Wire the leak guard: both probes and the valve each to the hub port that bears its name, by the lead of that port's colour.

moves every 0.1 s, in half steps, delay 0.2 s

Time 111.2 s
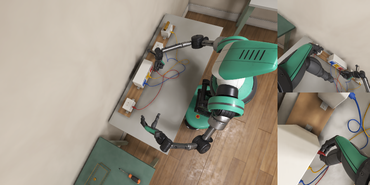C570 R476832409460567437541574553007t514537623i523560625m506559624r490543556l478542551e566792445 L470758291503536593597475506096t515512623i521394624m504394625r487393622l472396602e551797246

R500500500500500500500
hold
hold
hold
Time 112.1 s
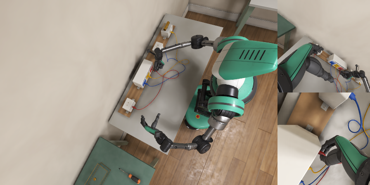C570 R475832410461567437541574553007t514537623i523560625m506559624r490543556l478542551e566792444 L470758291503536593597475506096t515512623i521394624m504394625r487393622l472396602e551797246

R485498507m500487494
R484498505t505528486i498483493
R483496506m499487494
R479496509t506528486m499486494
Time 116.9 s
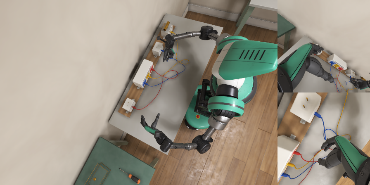C570 R504809425459567438541574554037t514521625i523573625m506573625r490540566l478539560e590785466 L470758291504535593597475506096t515512623i521394624m504394625r487393622l472396602e551797246

R537474514t500497500i500503500m500503500
R523482509t500498500
hold
R503498501
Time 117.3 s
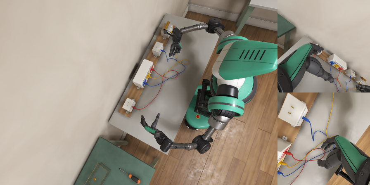C570 R514802428460567437541574553043t515518625i524576625m506576626r490540566l478539560e598780470 L470758291503536593597475506096t515512623i521394624m504394625r487393622l472396602e551797246

hold
hold
hold
hold
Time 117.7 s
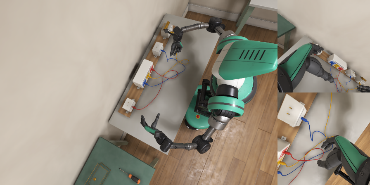C570 R515801429460567437541574553045t515517625i524577625m506577626r490540566l478539560e598780470 L470758291503536593597475506096t515512623i521394624m504394625r487393622l472396602e551797246

hold
hold
hold
hold
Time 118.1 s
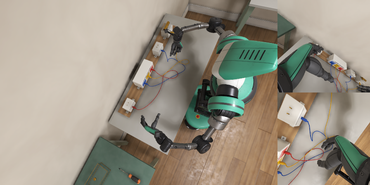C570 R515801429460567437541574553045t515517625i524577625m506577626r490540566l478539560e598780470 L470758291503536593597475506096t515512623i521394624m504394625r487393622l472396602e551797246

hold
hold
hold
hold
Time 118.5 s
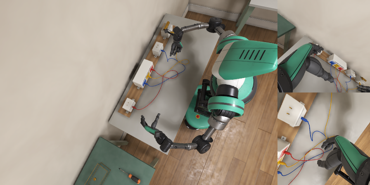C570 R515801429460567437541574553045t515517625i524577625m506577626r490540566l478539560e598780470 L470758291503536593597475506096t515512623i521394624m504394625r487393622l472396602e551797246

done
